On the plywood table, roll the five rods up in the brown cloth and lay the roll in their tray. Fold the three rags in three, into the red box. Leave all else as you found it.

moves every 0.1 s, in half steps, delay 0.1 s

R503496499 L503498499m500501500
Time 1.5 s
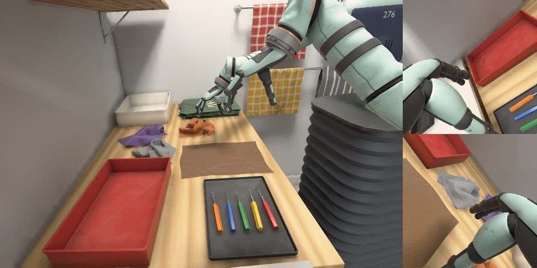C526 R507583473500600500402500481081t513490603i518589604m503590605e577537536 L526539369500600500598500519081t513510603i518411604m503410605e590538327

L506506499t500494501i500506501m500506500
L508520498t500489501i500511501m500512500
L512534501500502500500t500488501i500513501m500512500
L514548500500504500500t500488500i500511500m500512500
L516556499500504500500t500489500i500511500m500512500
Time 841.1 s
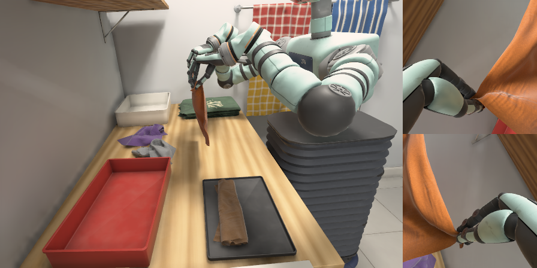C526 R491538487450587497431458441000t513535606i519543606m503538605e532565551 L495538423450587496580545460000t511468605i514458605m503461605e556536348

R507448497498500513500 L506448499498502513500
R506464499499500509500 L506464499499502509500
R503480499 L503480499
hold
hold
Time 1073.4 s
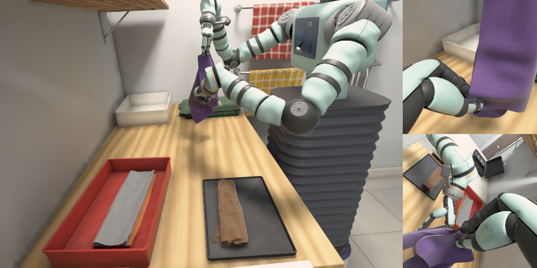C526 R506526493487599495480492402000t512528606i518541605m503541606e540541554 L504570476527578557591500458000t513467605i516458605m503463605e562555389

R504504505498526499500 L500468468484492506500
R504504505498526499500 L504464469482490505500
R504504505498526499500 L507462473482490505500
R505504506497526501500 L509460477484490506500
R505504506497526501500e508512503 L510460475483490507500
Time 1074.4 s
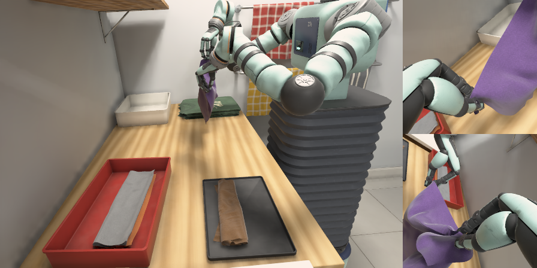C526 R507530496486599497435489425000t512529606i518540605m503541606e543545558 L505551459507595532597501477000t514467605i516458605m503463605e556536377

R504508508497526501500e504504508 L512464489479488512500
R505506506497526501500e504502508 L512462489479488512500
R507508507498526499500e503500507 L512462489480488511500
R506508509498526499500 L514462490480488511500
R504508508497526501500 L513464492480488511500
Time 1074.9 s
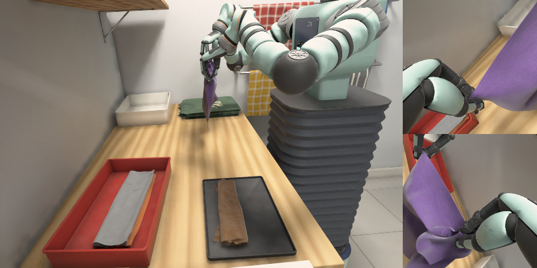C526 R508533498486599499418488444000t511528606i518540605m503541606e544546561 L508541454494599513599508488000t514467605i516458605m503464605e550524377

R504504505499520502500 L509470494483490510500
R504502505500514500500 L508480496488492506500
L505488496493496503500
R502498501
hold
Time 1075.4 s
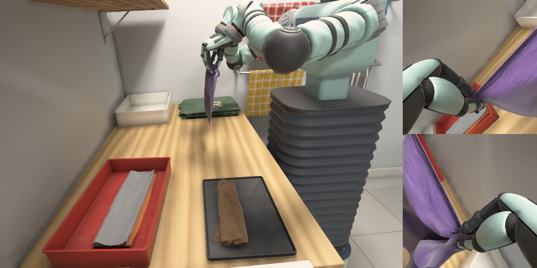C526 R508535499486599499410487459000t510529606i518540605m503542606e544544563 L509535452486599499599514495000t514467605i516458605m503464605e546514379

hold
hold
hold
hold
hold
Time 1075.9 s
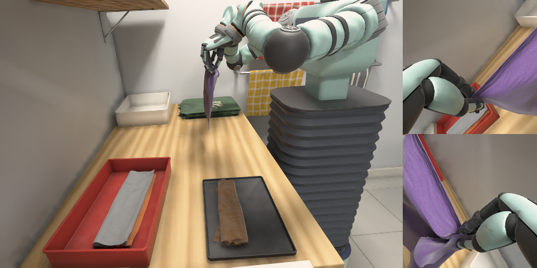C526 R508535499486599500410487458000t510529606i518539605m503542606e544545563 L509535452486599499599514495000t514467605i516458605m503464605e546514379

hold
hold
hold
hold
hold
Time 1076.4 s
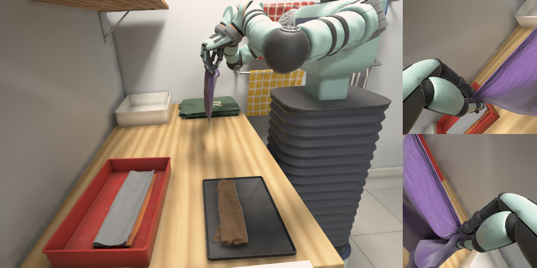C526 R508535499486599500410487458000t510529606i518539605m503542606e544545563 L509535452486599499599514495000t514467605i516458605m503464605e546514379

hold
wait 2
R503508499494500498500 L504490505496500499500
R503522499487500498500 L503482509491500499500
R503532499482500497500e544562486 L503476514488500499500e480472525
R502540497479500495500 L503472517486498500500e477464533
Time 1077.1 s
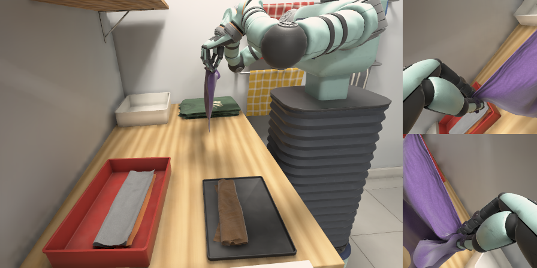C526 R508538499487599495410486459000t510529606i518539605m503542606e547549562 L509534453487599496599513494000t514467605i516458605m503464605e544511381

R502542494476500493500 L503472517483498500500
R501540488476500493500 L502472518486500500500
R500534486479498488500 L503474517488500499500
R500532483479496481500 L503478514490498498500
R500530478479496478500 L501480513491498496500
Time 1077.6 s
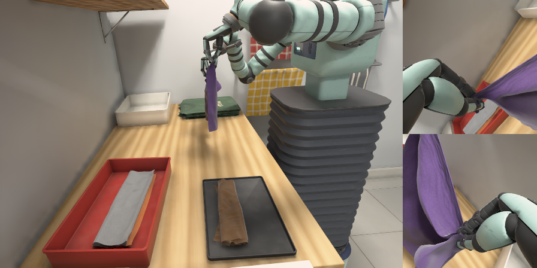C526 R508549495496596474409486461000t510529606i518539605m503542606e560563559 L509527457487598482599512494000t514467605i516458605m503464605e539499390

R499528477480498479500 L501482513491500496500
R500530476480498479500 L503482514490500498500
R502528477480498479500e519518476 L504482512490498498500
R501522481484498484500 L503484509492500497500
R501516488490498490500 L503486507497500498500
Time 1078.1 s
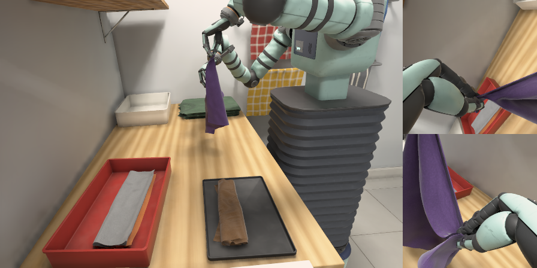C526 R508558488517588455408497460000t509529606i518539605m503542606e565568555 L509523461491596472600508494000t514467605i516458606m503464605e537489397

R502506494 L501492503498500499500
R502500497498500499500
hold
hold
hold
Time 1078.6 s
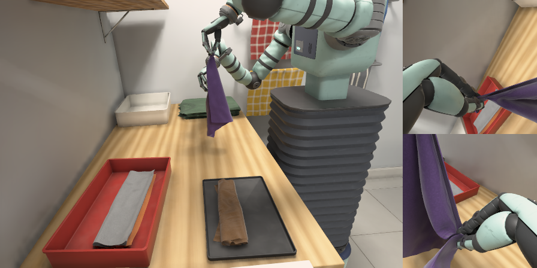C526 R508560486521584451409500460000t509529606i518539605m503542606e566569553 L509522461492595470600506494000t514467605i516458606m503464605e537487399

Rt505523492i498490495m500493496
Rt504512496i499500499m500501498
Rt504498499i500513502m500510499
Rt503490499i499518501m501514500
Rt503488499i499518500m501514499
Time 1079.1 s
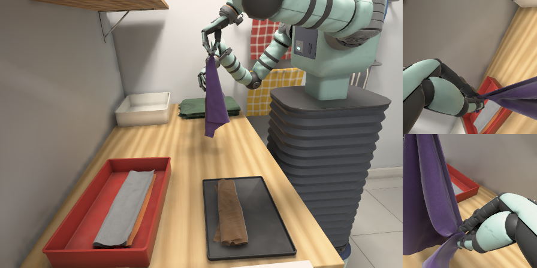C526 R508560486521585451409500460002t510530605i518544605m503546605e566569553 L509522461492595470600507494000t514467605i516458605m503464605e537487399

Rm500509500
Rt500496500i500504500
hold
L503496499
hold
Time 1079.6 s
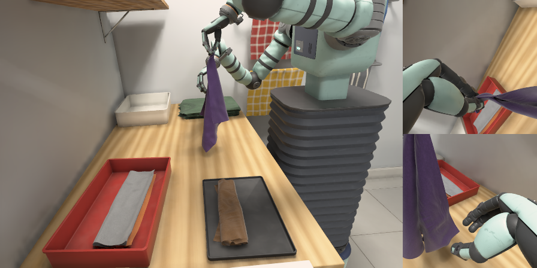C526 R508560486521585451409500460029t513518605i518560606m503560605e566569553 L509522461492595470600507494000t514467605i516458605m503464605e537487398

hold
hold
hold
hold
R501498498
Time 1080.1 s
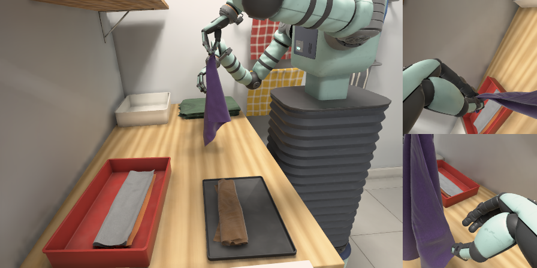C526 R508560486521585451409500460029t513518605i518560606m503560605e566569553 L509521461492595470600506494000t514467605i516458605m503464605e537487398

hold
hold
hold
R501488506
R498478513
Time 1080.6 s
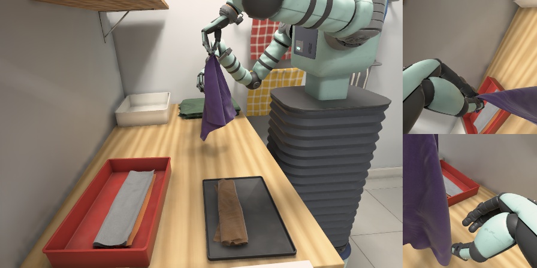C526 R508561486521585451409500460029t513518605i518560606m503560605e566569553 L509521461492595470600506494000t514467605i516458605m503464605e537487398

R494474520
R492476526498500499500
R490494529493494495500
R488514531490486493500
R490528529487486494500
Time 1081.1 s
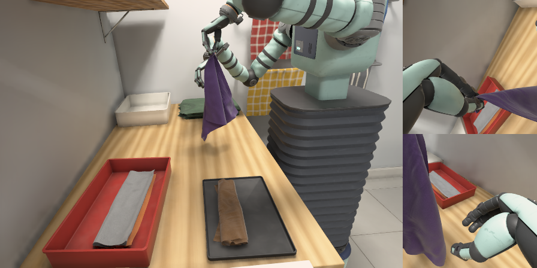C526 R505557493525582449410500456029t513518605i518560606m503560605e564566559 L509521461492595470600507494000t514467605i516458605m503464605e537487398

R491534528489488495500e514510500
R492532526492488494500e509508497
R493532524490488493500
R491534523490488493500
R491532523492488494500
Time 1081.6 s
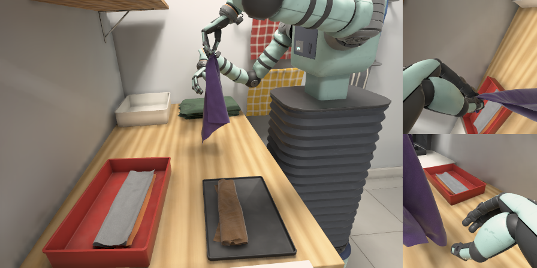C526 R503565500536575445416501446029t513518605i518560606m503560605e567568559 L509521461492595470600507494000t514467605i516458605m503464605e537487398

R495524518492492497500
R496516512494494498500
R498506506
hold
hold
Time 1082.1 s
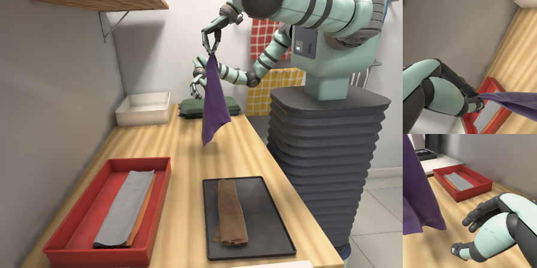C526 R501572504543570443420500440029t513518605i518560606m503560605e567568560 L509521462492595470600506494000t514467605i516458605m503464605e537487398

hold
hold
hold
hold
hold
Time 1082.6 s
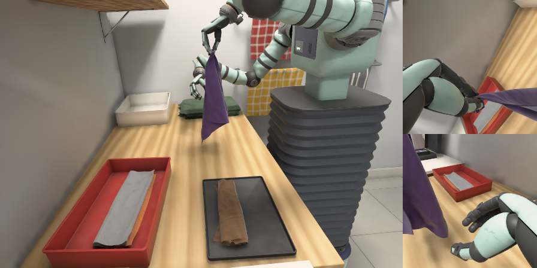C526 R501572504542571443420500440029t513518605i518560606m503560605e567568560 L509521462492595470600506494000t514467605i516458605m503464605e537487398

hold
hold
hold
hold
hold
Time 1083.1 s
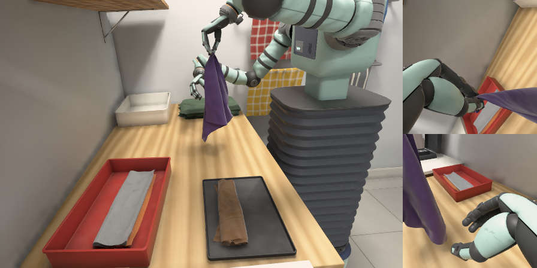C526 R501572504542571443420500440029t513518605i518560606m503560605e567568560 L509521461492595470600506494000t514467605i516458605m503464605e537487398

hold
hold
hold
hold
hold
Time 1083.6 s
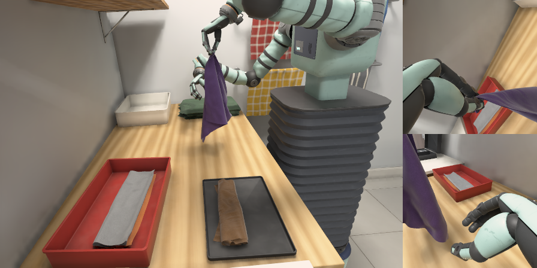C526 R501572504542571443420500440029t513518605i518560606m503560605e567568560 L509521462492595470600506494000t514467605i516458605m503464605e537487398

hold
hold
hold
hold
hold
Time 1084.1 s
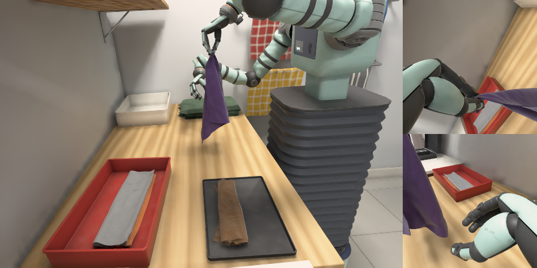C526 R501572504542571443420500440029t513518605i518560606m503560605e567568560 L509521462492595470600506494000t514467605i516458605m503464605e537487398

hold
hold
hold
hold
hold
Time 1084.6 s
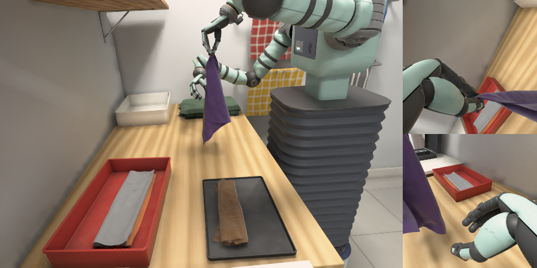C526 R501572504542571443420500440029t513518605i518560606m503560605e567568560 L509521462492595470600506494000t514467605i516458605m503464605e537487398

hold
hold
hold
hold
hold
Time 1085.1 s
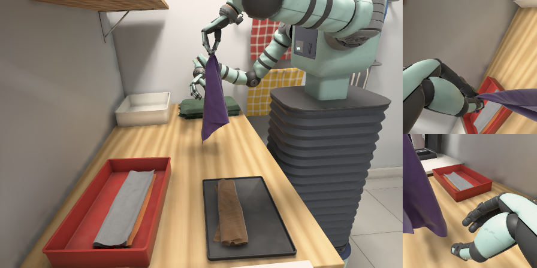C526 R501572504542571443420500440029t513518605i518560606m503560605e567568560 L509521462492595470600506494000t514467605i516458605m503464605e537487398

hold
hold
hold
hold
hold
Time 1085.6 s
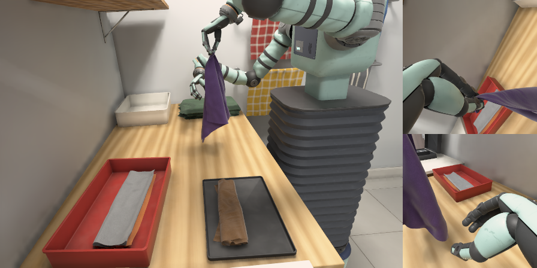C526 R501572504542571443420500440029t513518605i518560606m503560605e567568560 L509521462492595470600506494000t514467605i516458605m503464605e537487398

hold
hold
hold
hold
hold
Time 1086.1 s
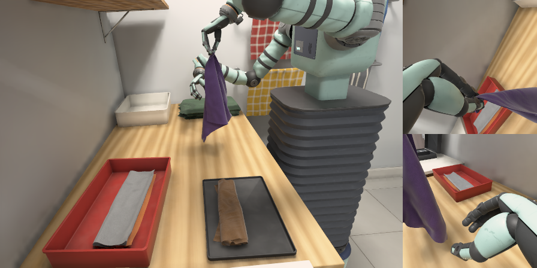C526 R501572504542571443420500440029t513518605i518560606m503560605e567568560 L509521462492595470600506494000t514467605i516458605m503464605e537487398

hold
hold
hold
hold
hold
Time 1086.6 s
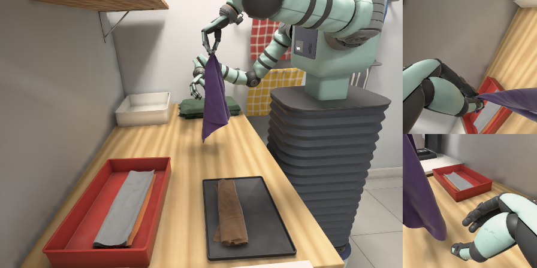C526 R501572504542571443420500440029t513518605i518560606m503560605e567568560 L509521462492595470600506494000t514467605i516458605m503464605e537487398

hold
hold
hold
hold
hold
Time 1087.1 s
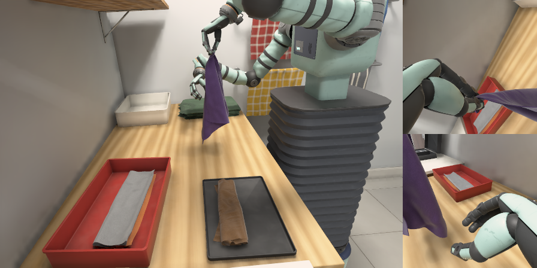C526 R501572504542571443420500440029t513518605i518560606m503560605e567568560 L509521462492595470600506494000t514467605i516458605m503464605e537487398

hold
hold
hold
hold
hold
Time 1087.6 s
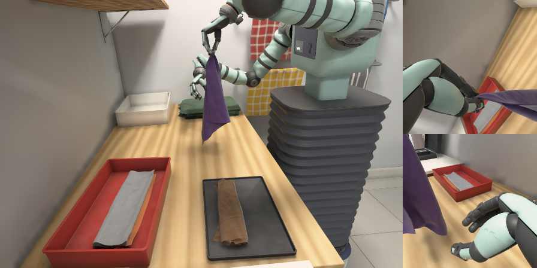C526 R501572504542571443420500440029t513518605i518560606m503560605e567568560 L509521462492595470600506494000t514467605i516458605m503464605e537487398

R507500493
R511504484500498500500
R516508477500496500500
R518510474500496500500
R519510472500496500500
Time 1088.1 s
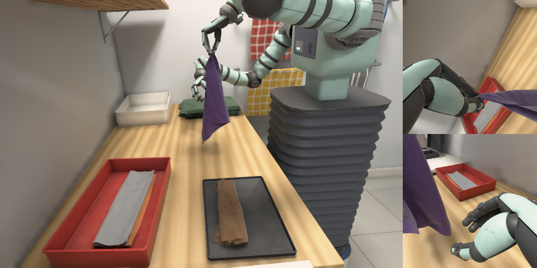C526 R503574500544571444421500439029t513518605i518560606m503560605e568569559 L509521462492595470600506494000t514467605i516458605m503464605e537487398

R519510472502494501500
R520510470e506508477
R520510470500496500500e509510477
R519510472500496500500e505508482
R518510474500496500500
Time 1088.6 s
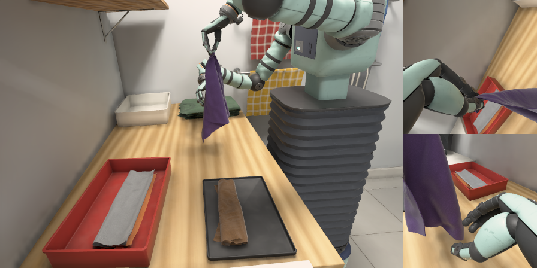C526 R508577493546571447424500435029t513518605i518560606m503560605e570571554 L509522461492595470600506494000t514467605i516458605m503464605e537487398

R515508479500496500500
R510504485e499498502
R507500493
R504498498
hold
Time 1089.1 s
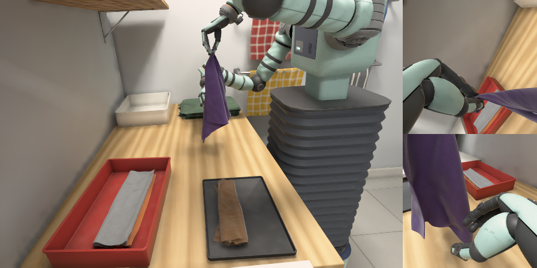C526 R511580488547571448425500434029t513518605i518560606m503560605e572572553 L509521461492595470600506494000t514467605i516458605m503464605e537487398

hold
hold
hold
hold
hold
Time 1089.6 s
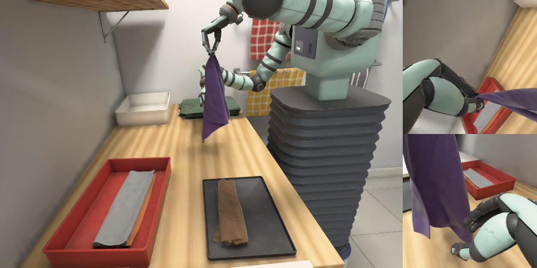C526 R511580488547571448425500434029t513518605i518560606m503560605e572572553 L509522461492595470600506494000t514467605i516458605m503464605e537487398

hold
hold
hold
hold
hold
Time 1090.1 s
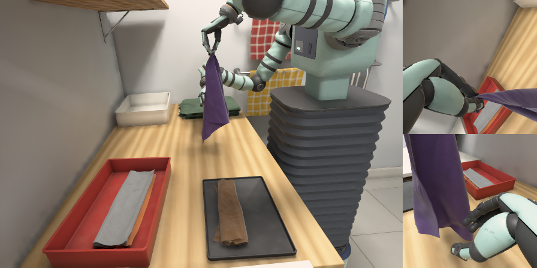C526 R511580488547571448425500434029t513518605i518560606m503560605e572572553 L509521461492595470600506494000t514467605i516458605m503464605e537487398

hold
hold
hold
hold
hold
